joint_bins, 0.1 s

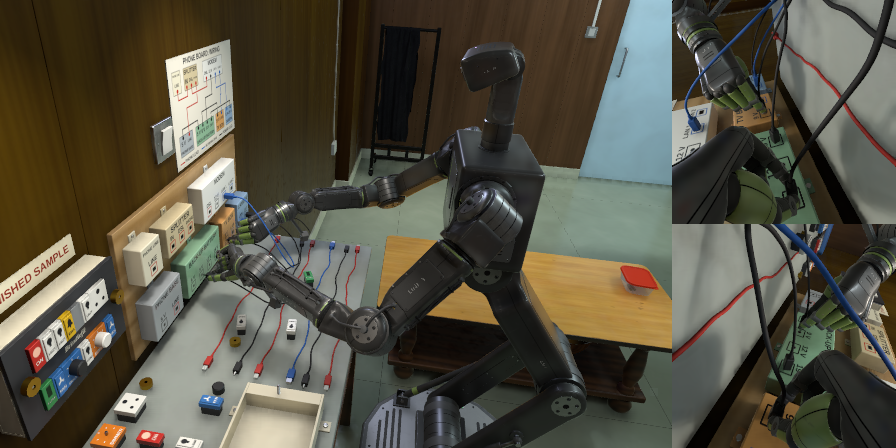R joints 44 24 -49 75 60 -22 -91, 680 -71 89, 92 2 -39, -1 100 1, 2, tips 16 36 125, 16 60 126, 7 44 64, -10 43 57, -22 41 52. L joints 40 25 -39 77 65 -32 -95, 671 109 82, 87 -1 -49, 0 100 -4, 3, tips 14 -33 124, 16 -58 126, 7 -45 65, -10 -42 57, -22 -41 52. Torso joints 420. Base. Camera 215 1097 794, 13 -88 -46, -98 -17 5

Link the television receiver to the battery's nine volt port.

128 128 128 128 128 128 128 1 128 128 128 128 127 127 128 128 128 128 128 128 128 128 128 129 127 128 126 129 128 127 0 128 128 128 128 128 128 128 128 128 128 128 128 128 128 128 128 128 128 128
